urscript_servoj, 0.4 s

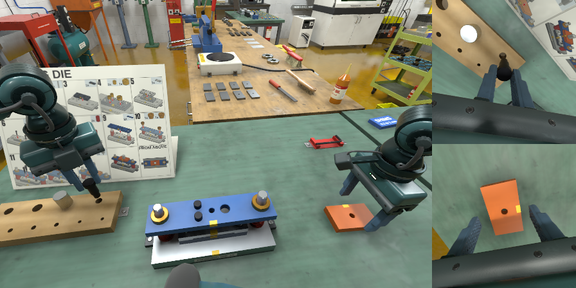R joints 92 90 -94 132 -91 88 135, 306 -350 49, 0 0 -100, 100 -4 0, 76. L joints 95 54 -89 113 -86 94 -91, 420 223 99, 1 1 -100, 49 -87 0, 23. Torso joints 341. Base. Head -8 40. Camera 113 -11 429, 76 -11 -64, -14 -99 0
servoj([1.6034, 1.5698, -1.6393, 2.3102, -1.5946, 1.5398, 2.3479]) # right
rq_move(79) # right
servoj([1.6662, 0.9430, -1.5526, 1.9743, -1.4950, 1.6368, -1.5935]) # left
rq_move(203) # left
set_torso([0.341])
set_base([0.000, 0.000, 0.0000])
set_head([-0.1400, 0.6983])

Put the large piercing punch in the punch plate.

servoj([1.6090, 1.5700, -1.6339, 2.3107, -1.5865, 1.5488, 2.3479]) # right
servoj([1.7787, 0.7610, -1.5067, 2.0008, -1.3578, 1.6998, -1.3718]) # left
rq_move(254) # left
set_torso([0.338])
set_head([-0.1381, 0.6993])
